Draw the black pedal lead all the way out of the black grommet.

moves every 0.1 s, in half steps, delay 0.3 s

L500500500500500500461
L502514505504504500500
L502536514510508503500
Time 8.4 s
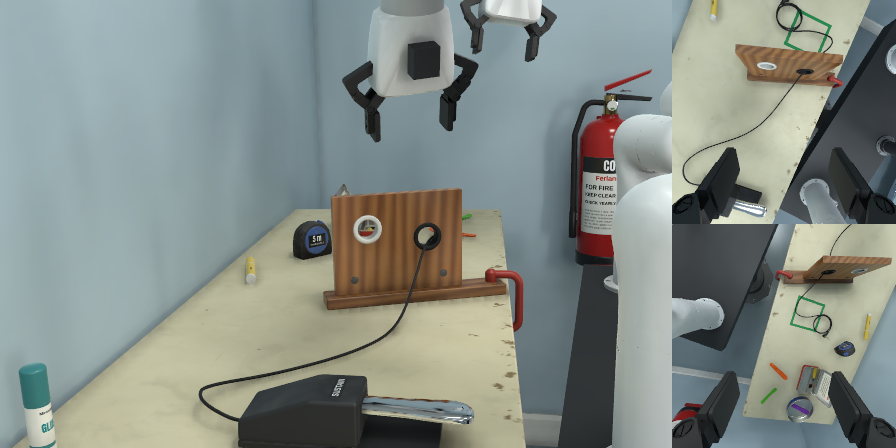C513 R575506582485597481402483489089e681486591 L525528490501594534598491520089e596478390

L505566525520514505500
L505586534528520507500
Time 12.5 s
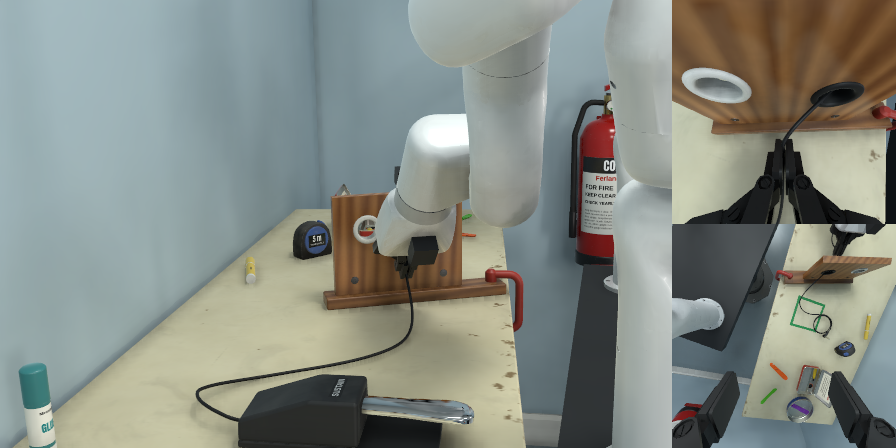C513 R575506582485597481402483489089e681486591 L521578508493573568600501510003e557479394

L428494415496512498500
L428496415496512498500
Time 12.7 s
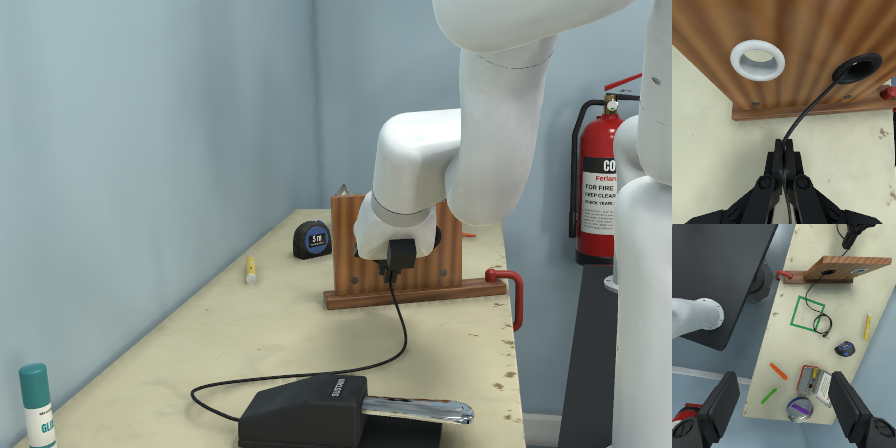C513 R575506582485597481402483489089e681486591 L516577503495573568600501506003e561479392

L430496416496510500500
L428498415496506500500
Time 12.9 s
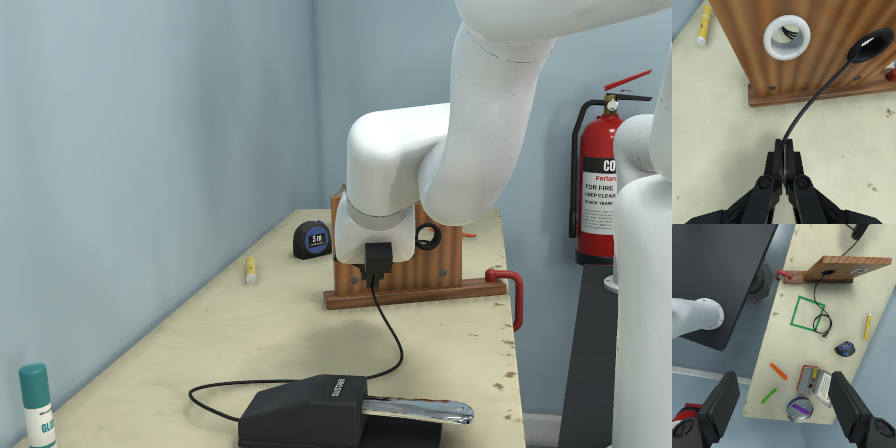C513 R575506582485597481402483489089e681486591 L508577493499574567600500501003e567478389

L428500415
L428502417496502498500
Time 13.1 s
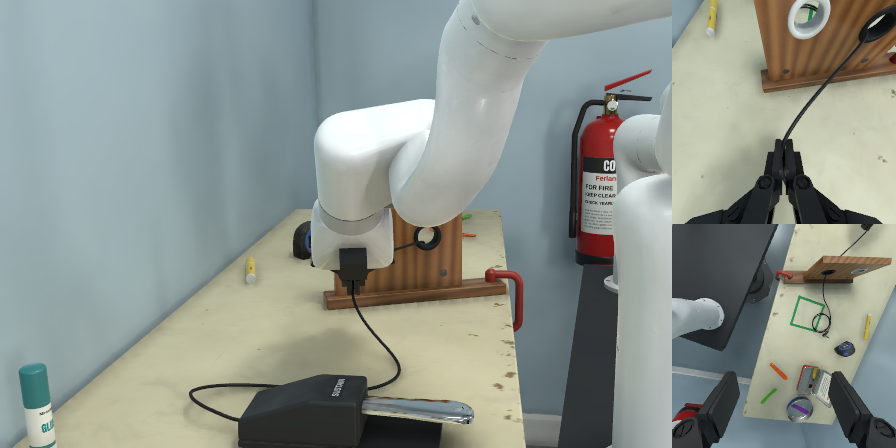C513 R575506582485597481402483489089e681486591 L503576487501575566600500498003e568478389

L428502417
L429502418496502500500
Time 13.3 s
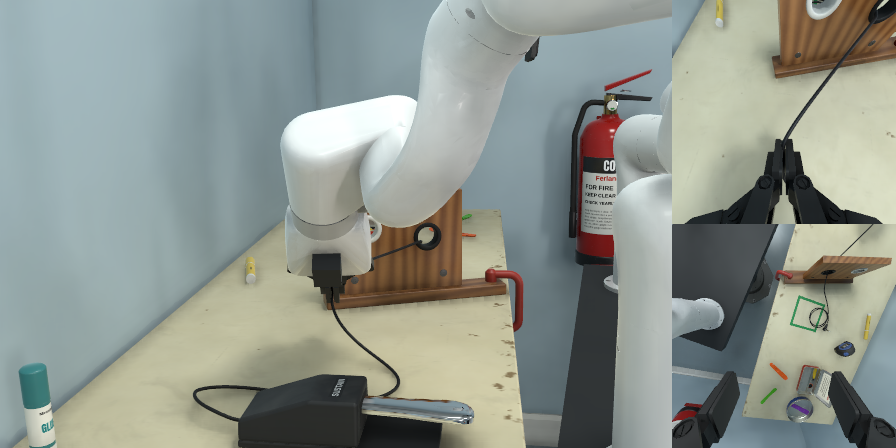C513 R575506582485597481402483489089e681486591 L496576479503576565600500495003e569478389

L427504414
L427504414496500500500
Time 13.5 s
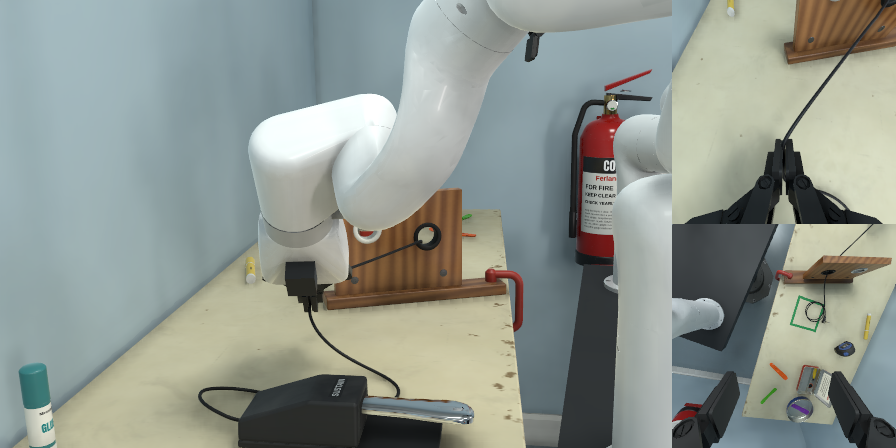C513 R575506582485597481402483489089e681486591 L489576471503576565600500495003e568478389

L432506421496500500500
L439506429496502500500
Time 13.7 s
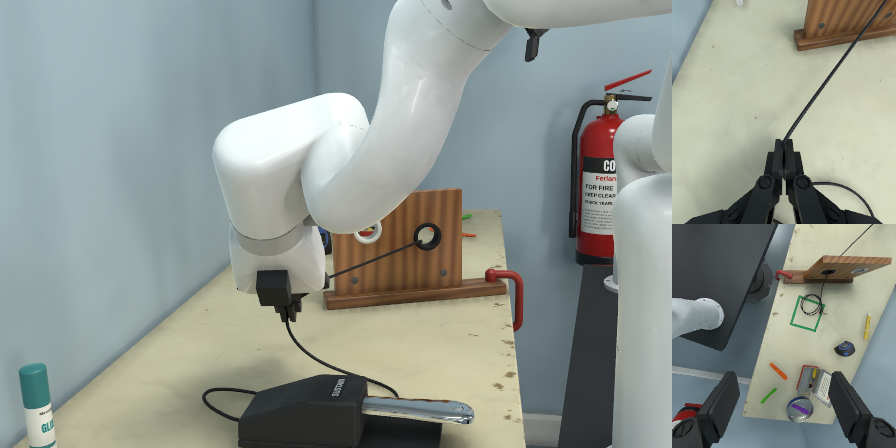C513 R575506582485597481402483489089e681486591 L483577463504577564600500494003e565478390

L463516457495508502500
L491528491492516503500
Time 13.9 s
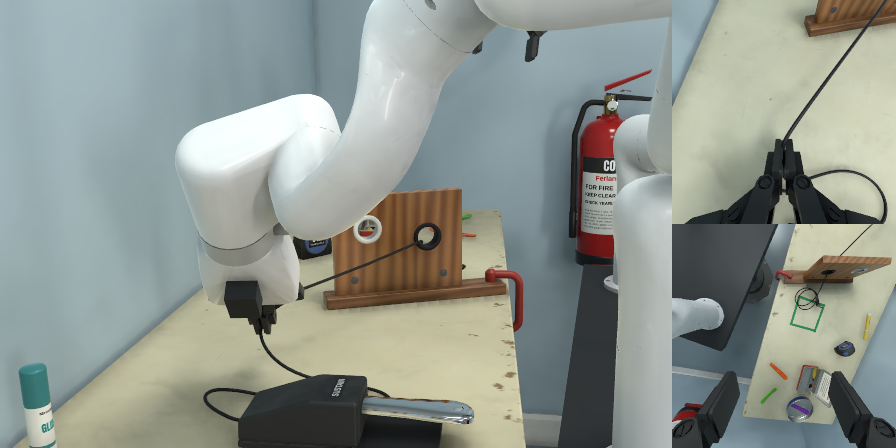C513 R575506582485597481402483489089e681486591 L475577455504577563600500494003e562479390

L520536523490520502500
L528536534491520500500
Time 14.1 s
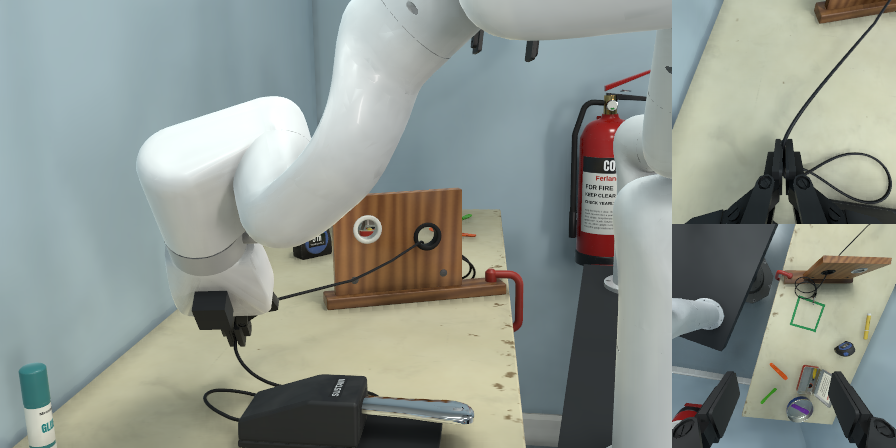C513 R575506582485597481402483489089e681486591 L469578448505578562600500493003e558481388

L523526525496514500500
hold
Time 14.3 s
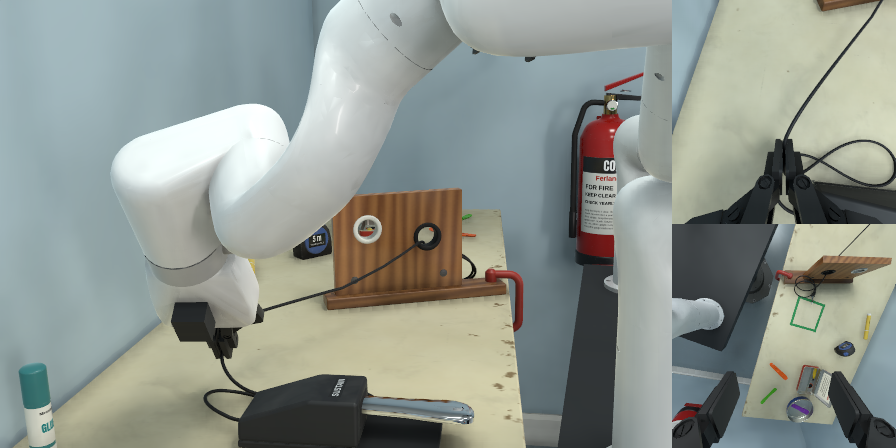C513 R575506582485597481402483489089e681486591 L468580446507579561599500489003e555483386

L503502504
hold
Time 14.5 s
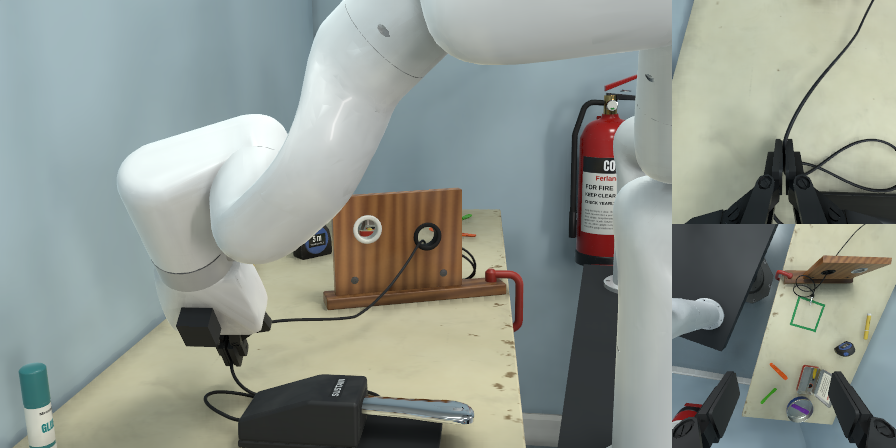C513 R575506582485597481402483489089e681486591 L470584449511581557598500482003e553484387

hold
L502500501500500500540
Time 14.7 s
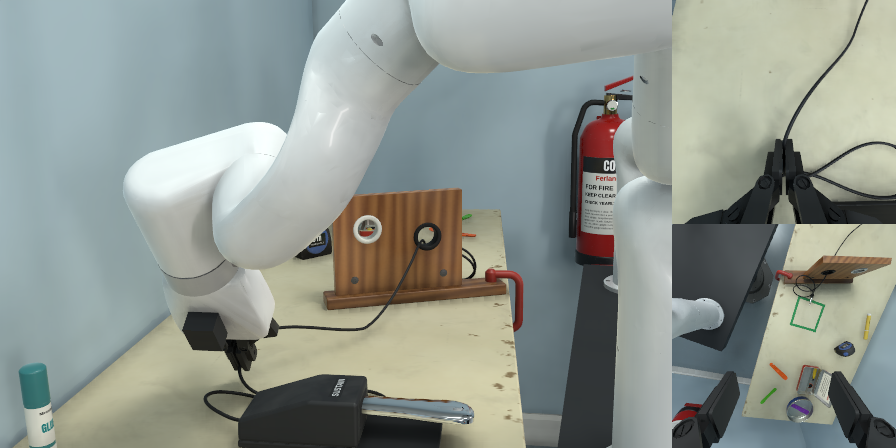C513 R575506582485597481402483489089e681486591 L472585450512582557598500479003e553484387

L500500500500500500540
L500500500500500500540
L500500500500500500532
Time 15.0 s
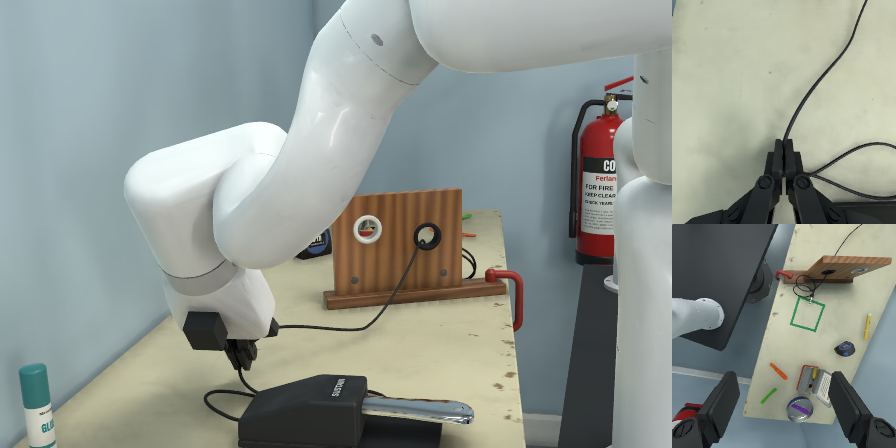C513 R575506582485597481402483489089e681486591 L472585451512582557598500479003e553484387

hold
hold
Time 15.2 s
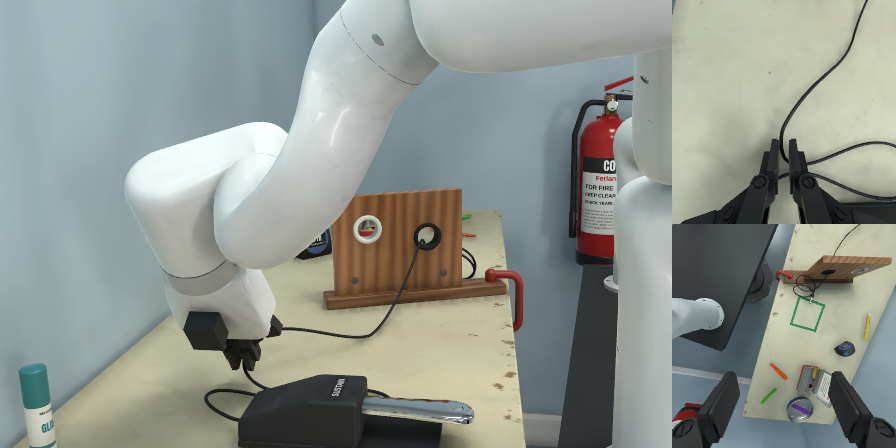C513 R575506582485597481402483489089e681486591 L472585451512582557598500479018e553484387

hold
hold
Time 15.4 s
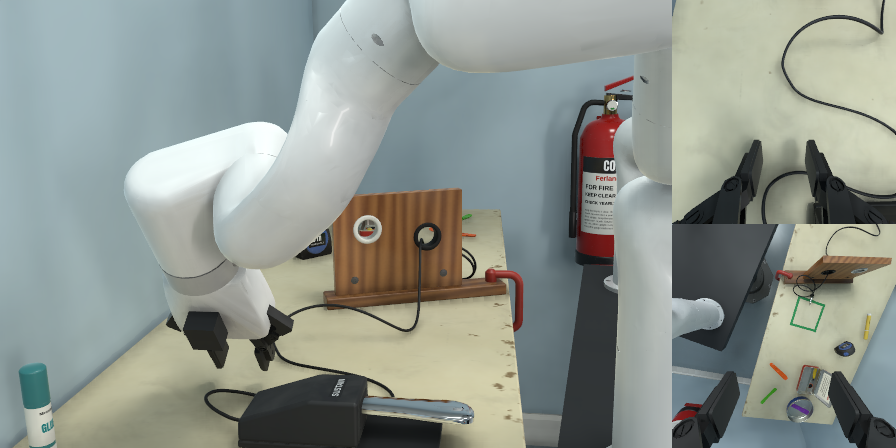C513 R575506582485597481402483489089e681486591 L472585451512582557598500479050e553484387

hold
hold
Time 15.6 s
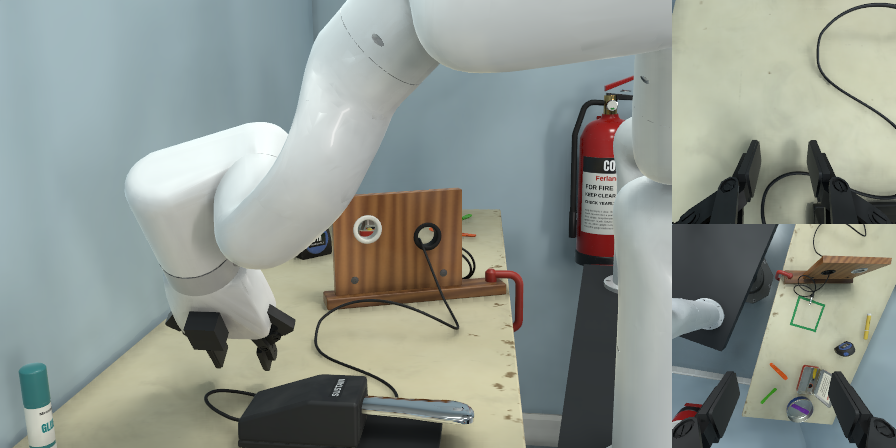C513 R575506582485597481402483489089e681486591 L472585451512582557598500479050e553484387

hold
hold
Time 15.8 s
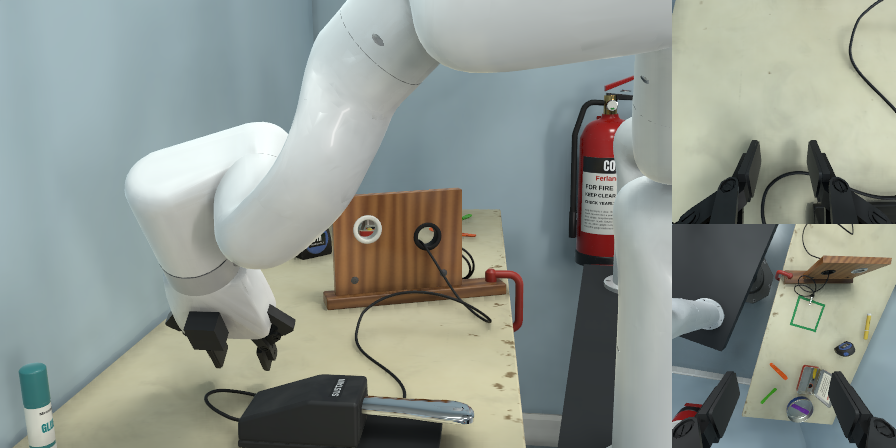C513 R575506582485597481402483489089e681486591 L472585451512582557598500479050e553484387

hold
hold
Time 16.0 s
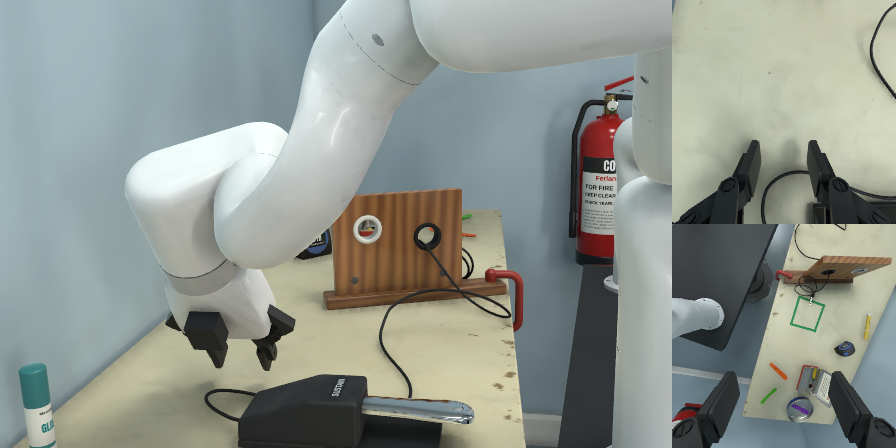C513 R575506582485597481402483489089e681486591 L472585451512582557598500479050e553484387

hold
L499496502
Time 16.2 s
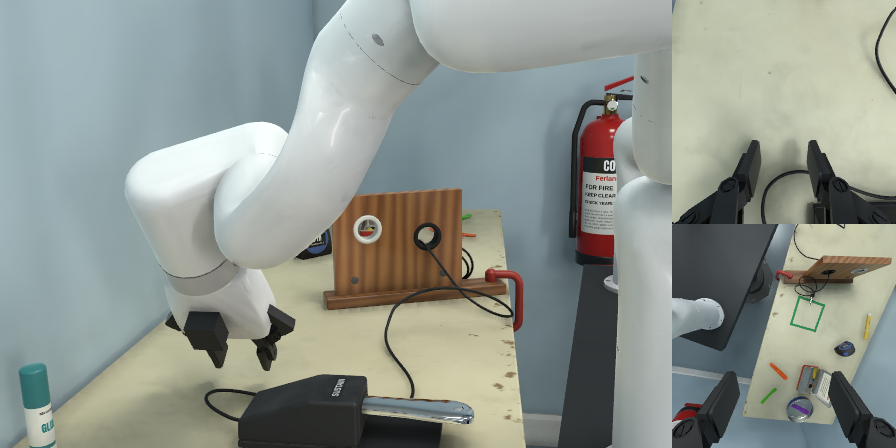C513 R575506582485597481402483489089e681486591 L472585451512582557598500479050e553484387

L504478506500498500500e517484515
L512452513502496501500
L523424521502494501500
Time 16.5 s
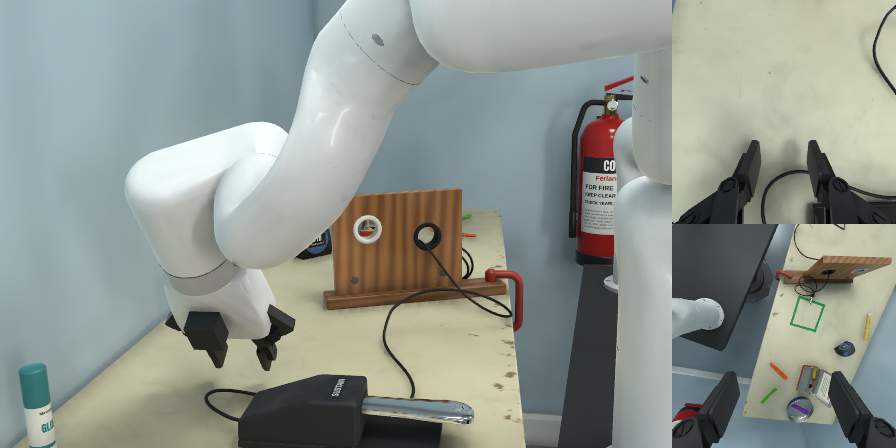C513 R575506582485597481402483489089e681486591 L472585451512582557598500479050e553484387

L533410528504492500500
L549414545505490498500
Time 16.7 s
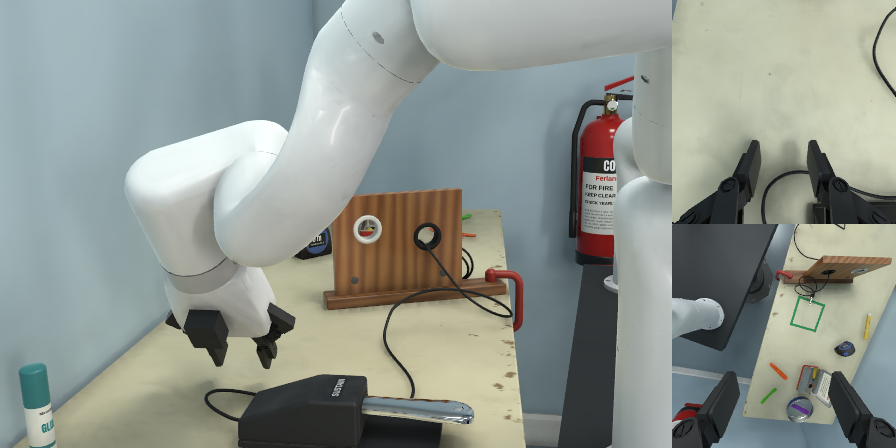C513 R575506582485597481402483489089e681486591 L472583451512582557598500480050e556481390

L568434561506490496500
L581458572506492496500
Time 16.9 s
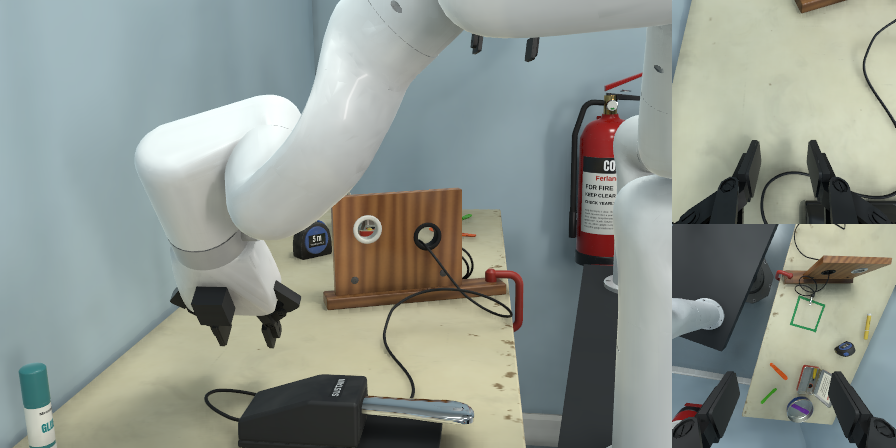C513 R575506582485597481402483489089e681486591 L474575453510581558598501482050e563478393

L585476576507492499500
L590486579507492499500
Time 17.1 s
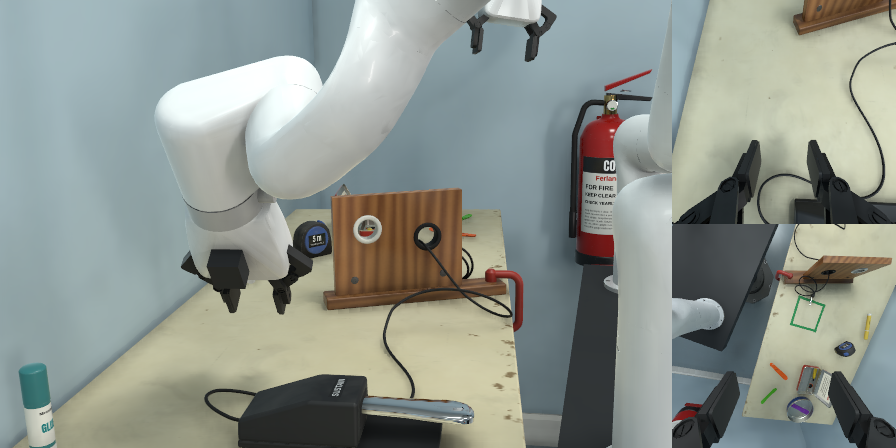C513 R575506582485597481402483489089e681486591 L478568456508580559599501485050e567476394

L590490579506492501500
L589490578506492501500
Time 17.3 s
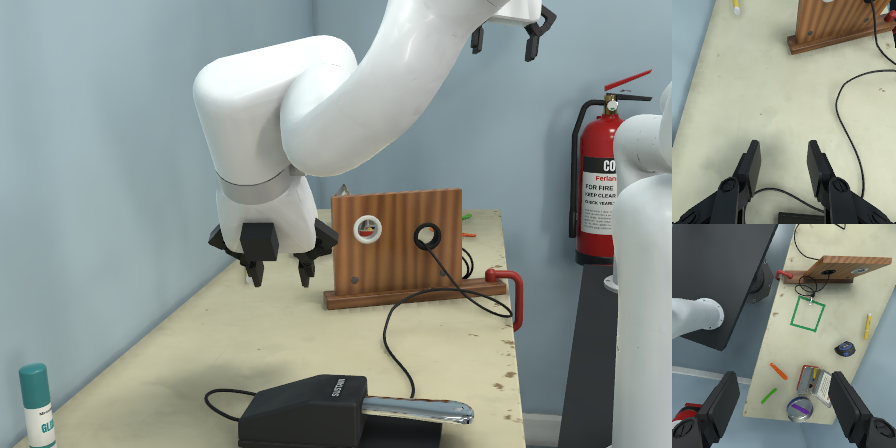C513 R575506582485597481402483489089e681486591 L485564463507579560599501488050e574476392

L590494579504492500500
L588498580505492498500
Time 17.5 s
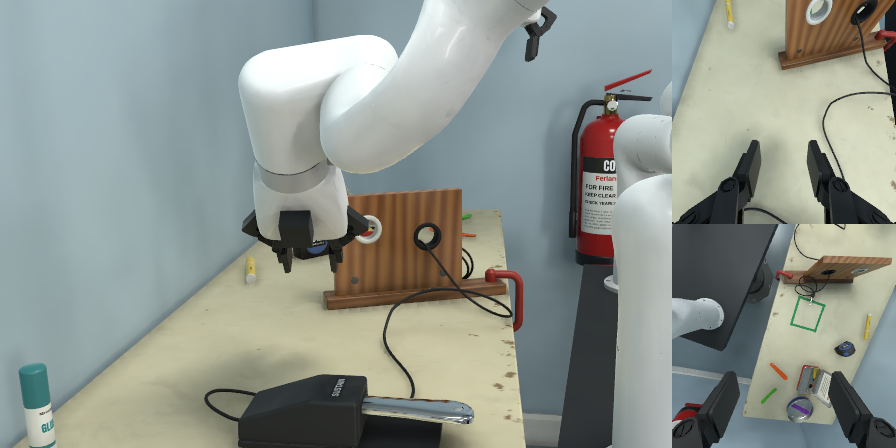C513 R575506582485597481402483489089e681486591 L494562471505578562600501491050e579478388

L589502578507492499500
L589506578506492501500
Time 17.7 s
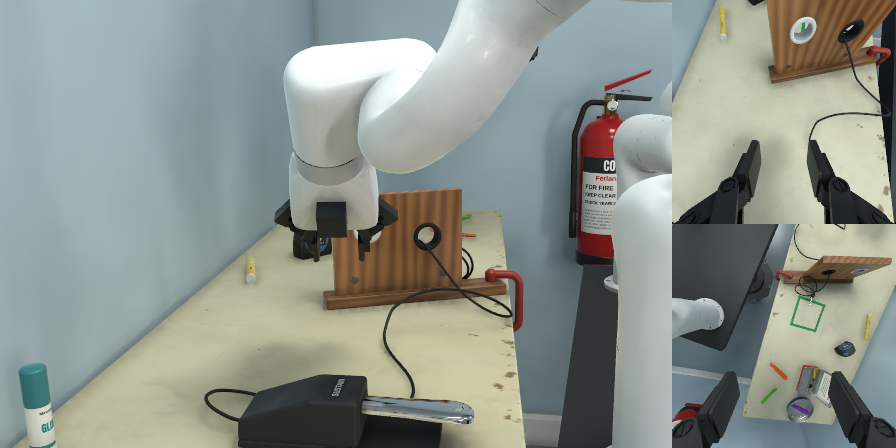C513 R575506582485597481402483489089e681486591 L505561480503577564600501495050e585480384

L590508579506492501500
L586508579506490501500
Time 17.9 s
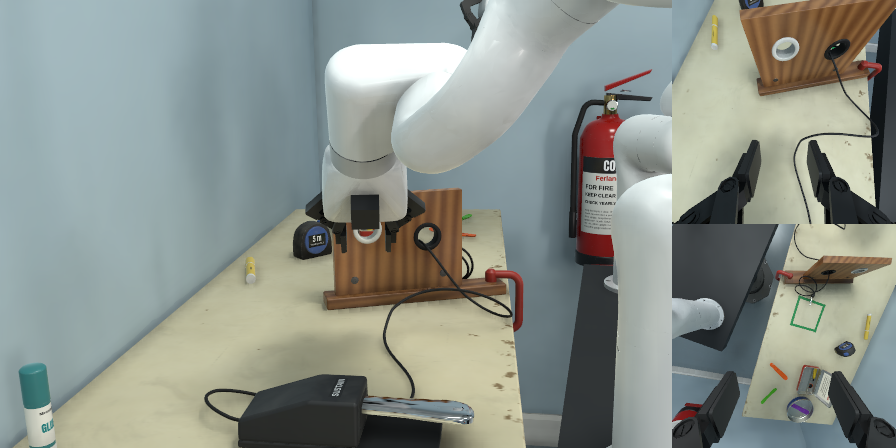C513 R575506582485597481402483489089e681486591 L511561486502576565600501497050e586481383

L584508573507492499500
L570508562504494500500
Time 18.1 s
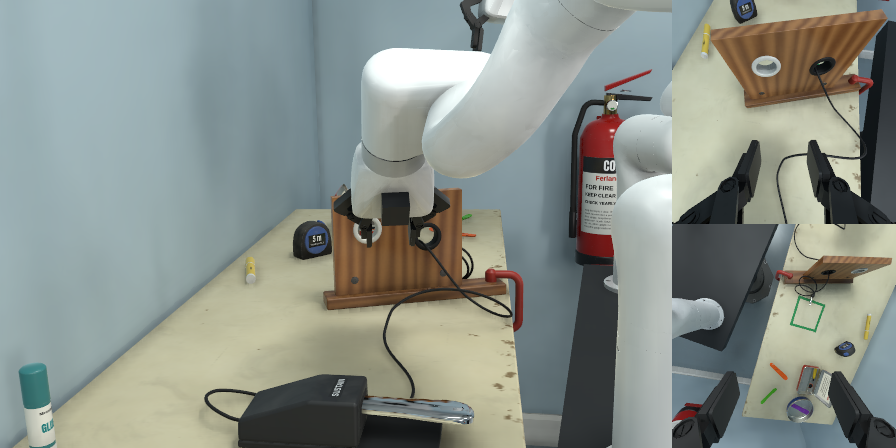C513 R575506582485597481402483489089e681486591 L520561493500575566600501499050e586481382

L550506543504496500500
L527504522502496501500
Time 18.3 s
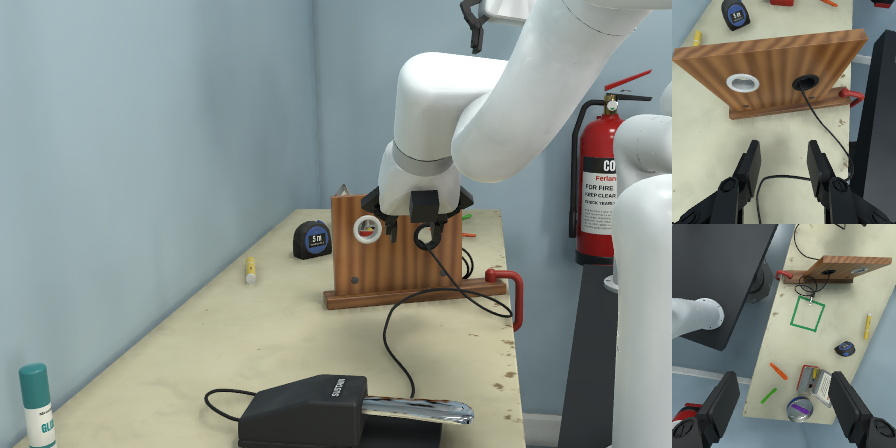C513 R575506582485597481402483489089e681486591 L528562501498574567600501503050e584481382

L511500510
hold
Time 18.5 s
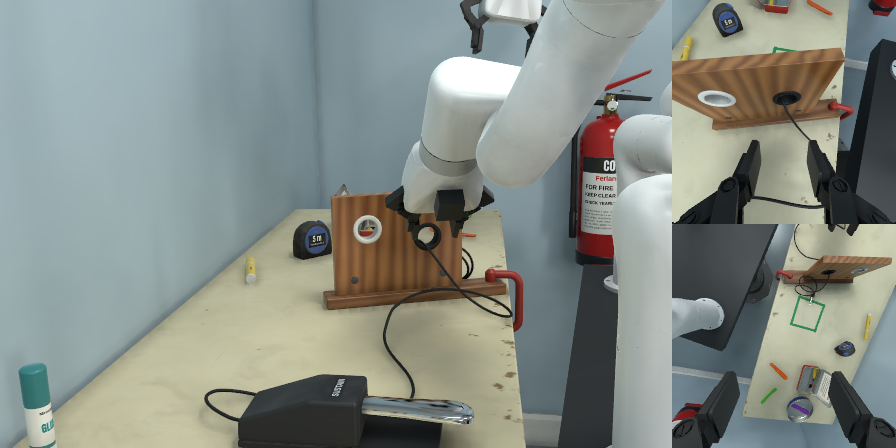C513 R575506582485597481402483489089e681486591 L537563508496573568600500505050e579479386

hold
hold
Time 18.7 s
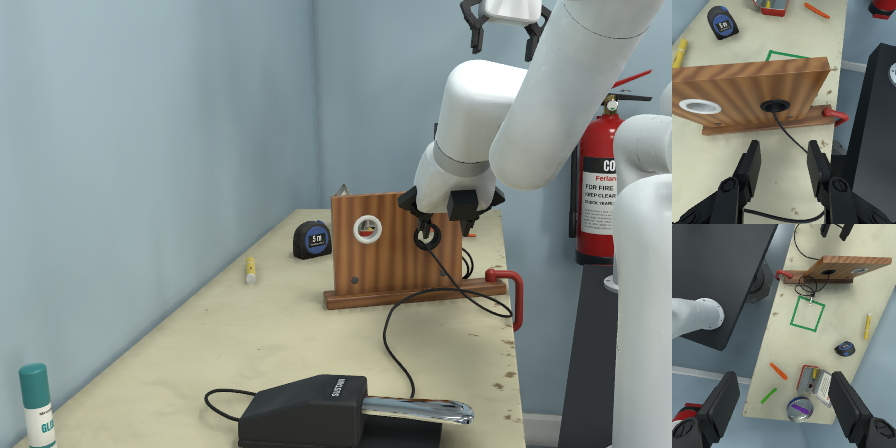C513 R575506582485597481402483489089e681486591 L539563510495572569600500506050e578479386

L500514509501498498500
L497530519501494498500
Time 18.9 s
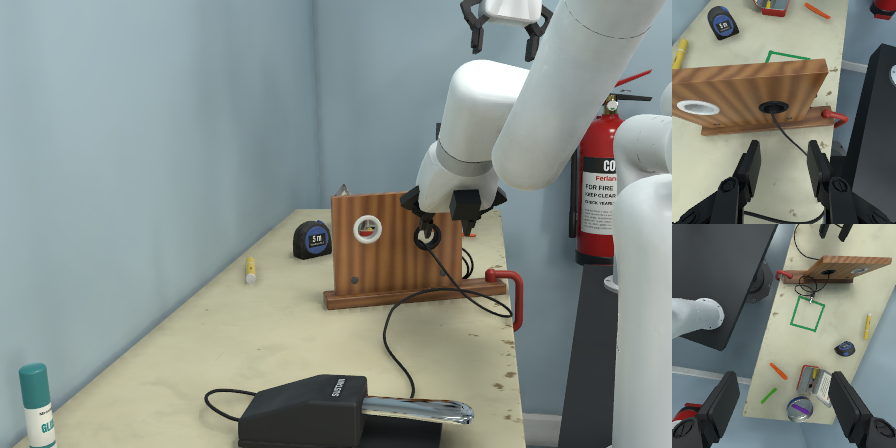C513 R575506582485597481402483489089e681486591 L539563510495572569600501507050e578478387

L495550529500490500500
L495554533502488501500
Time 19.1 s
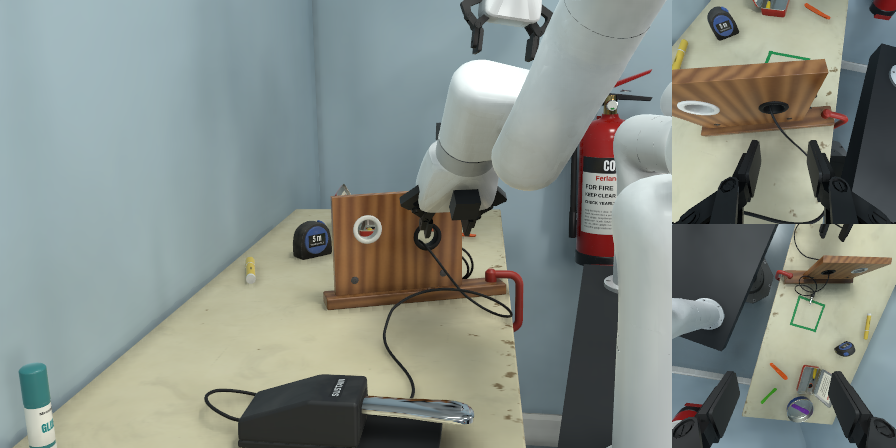C513 R575506582485597481402483489089e681486591 L539563510495572569600501507050e577478387

L496558531499490502500
L496548527499492502500
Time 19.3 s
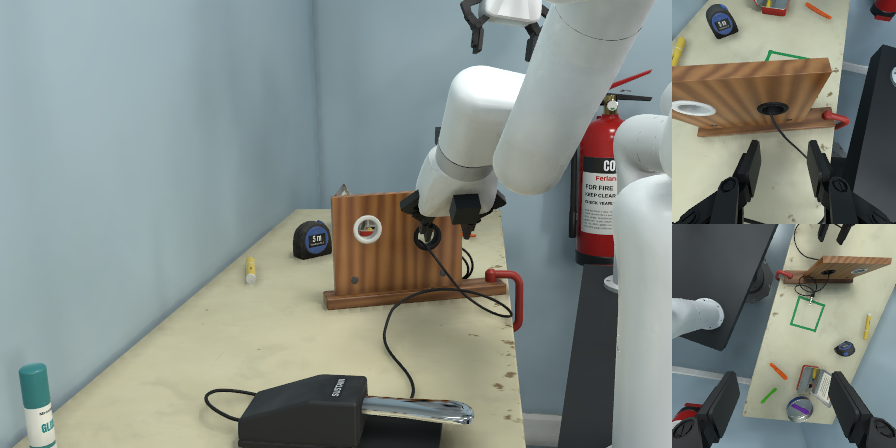C513 R575506582485597481402483489089e681486591 L539566512495572569600500508050e573477390

L496540522
L496532518
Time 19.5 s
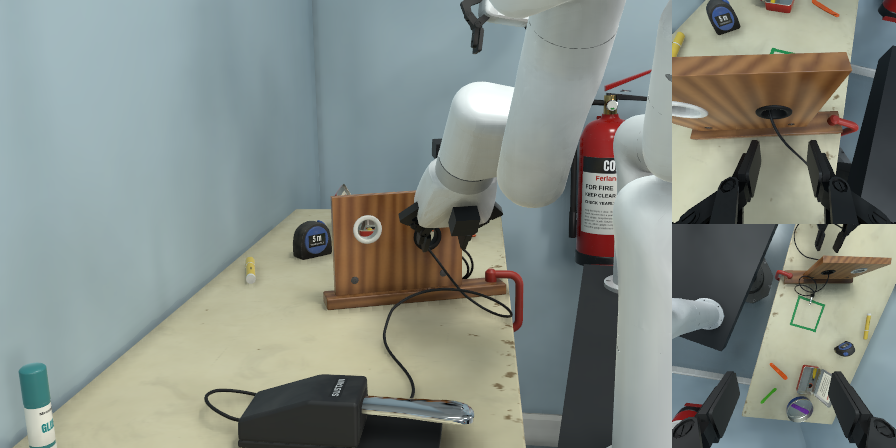C513 R575506582485597481402483489089e681486591 L538571515492572569599500512050e563476397

L497522510
hold
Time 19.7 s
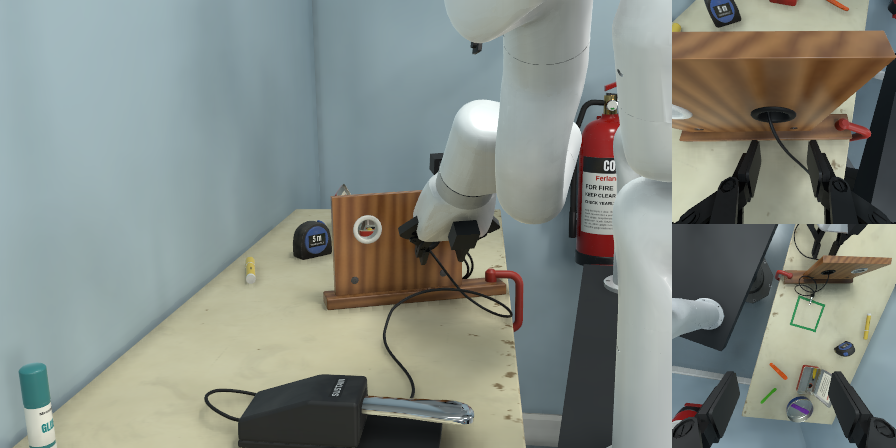C513 R575506582485597481402483489089e681486591 L538576518490572568599500514050e555476405

hold
hold
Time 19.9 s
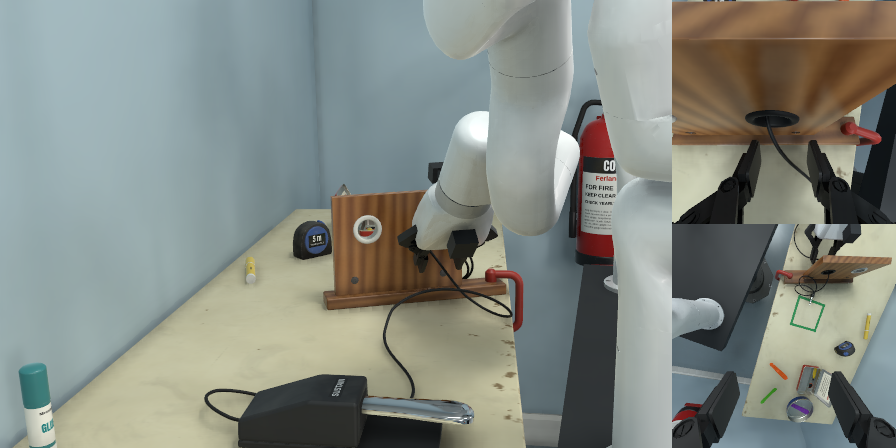C513 R575506582485597481402483489089e681486591 L537579520489573568599500515050e550477410

L500500500500500500460
L500500500500500500460
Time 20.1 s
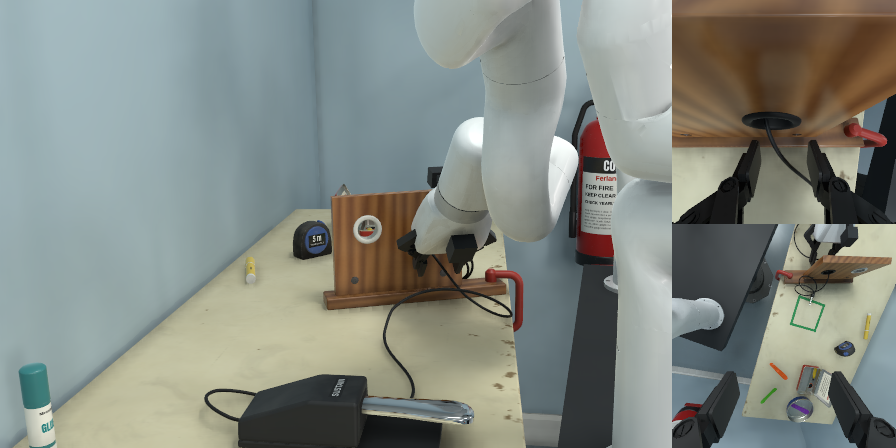C513 R575506582485597481402483489089e681486591 L537580520489572568599500515050e548478411

L500500500500500500460
L500500500500500500466
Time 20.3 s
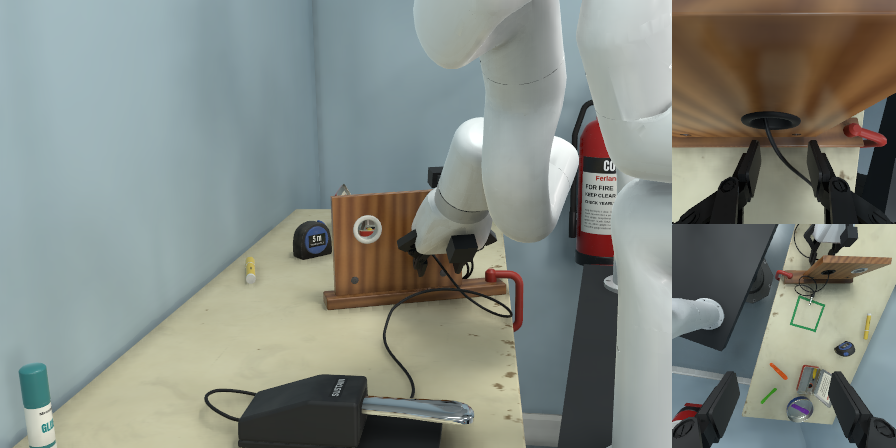C513 R575506582485597481402483489089e681486591 L537580520489572568599500515047e548478411

hold
hold
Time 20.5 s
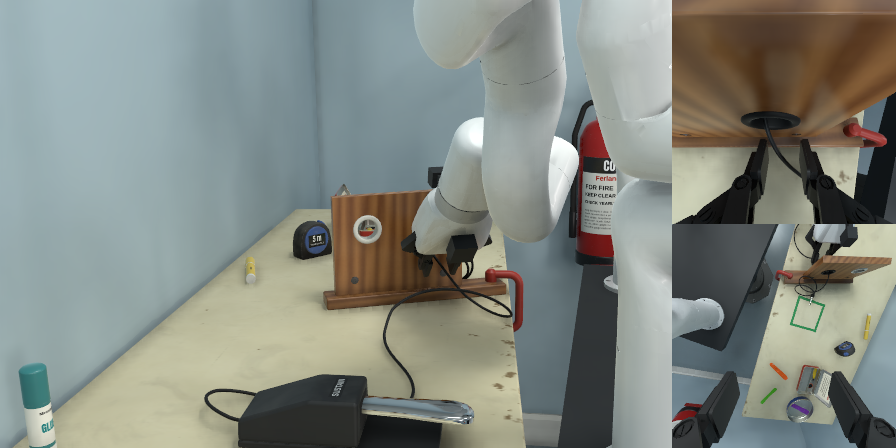C513 R575506582485597481402483489089e681486591 L537580520489572568599500515024e548478411

L497498496
L482496482500502500500
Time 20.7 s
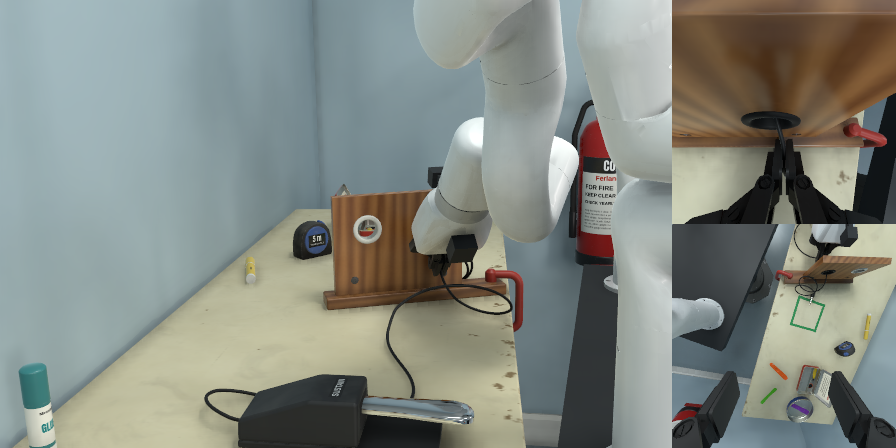C513 R575506582485597481402483489089e681486591 L537580520489572568599500515003e548478411

L465496462498504499500
L445494441498506499500
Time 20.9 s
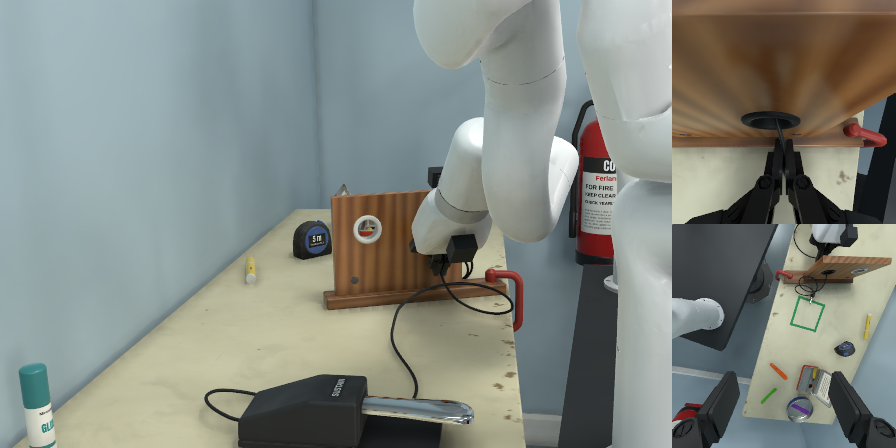C513 R575506582485597481402483489089e681486591 L537580520489572568599500515003e548478411

L434492427498508499500
L427490419498508499500
